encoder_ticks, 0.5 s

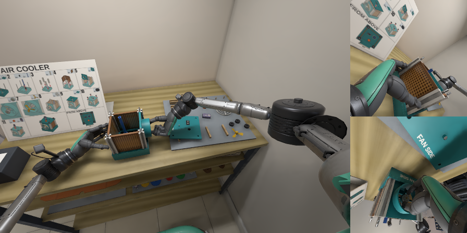R joints 70 33 -90 69 134 -58 108, 517 1 90, 0 100 -2, -25 -2 -97, 12, tips 15 27 124, 15 64 126, 7 45 62, -10 43 56, -22 42 51. L joints 15 32 -19 72 137 -50 -18, 519 163 85, -1 -100 0, -100 1 0, 96, tips 15 13 123, 21 -107 124, 4 -109 124, -13 -108 121, -28 -105 102. Torso joints 311. Base. Head -14 41. Camera 108 -20 551, 69 -18 -70, -23 -97 1
2847,2429,1026,2830,3572,1390,3279,12,15,27,124,15,64,126,7,45,62,-10,43,56,-22,42,51,2217,2417,1837,2864,3611,1476,1839,96,15,13,123,21,-107,124,4,-109,124,-13,-108,121,-28,-105,102,311,0,0,2048,1894,2517

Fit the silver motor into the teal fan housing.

2847,2431,1027,2831,3572,1389,3279,15,15,26,124,15,66,126,6,45,62,-10,43,56,-22,42,51,2217,2417,1837,2864,3611,1476,1839,96,15,13,122,21,-107,124,4,-108,125,-13,-108,121,-28,-105,102,311,0,0,2048,1895,2517
